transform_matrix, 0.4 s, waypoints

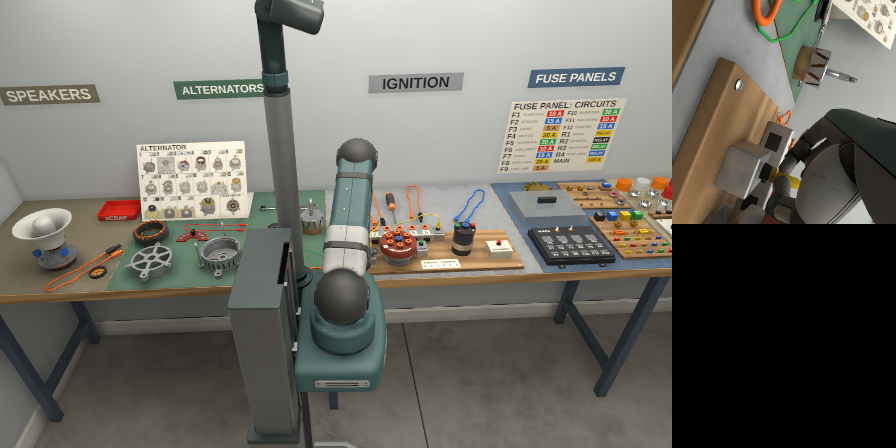R 156 541 923, 65 60 -46, -67 74 1, 0, tips 17 37 106, 18 56 109, 7 46 63. Base. Camera 67 -680 1895, -2 81 -58, 100 1 -2
matrix: -0.350 -0.672 0.653 0.156 -0.305 0.740 0.599 0.541 -0.886 0.010 -0.464 0.923; gripper: 0.000; thumb: 0.017 0.037 0.106; index: 0.018 0.056 0.109; middle: 0.007 0.046 0.063
base: 0.000 0.000 0.000

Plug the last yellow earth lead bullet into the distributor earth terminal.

matrix: -0.348 -0.673 0.653 0.156 -0.310 0.740 0.597 0.541 -0.885 0.005 -0.466 0.923; gripper: 0.003; thumb: 0.017 0.033 0.106; index: 0.018 0.060 0.109
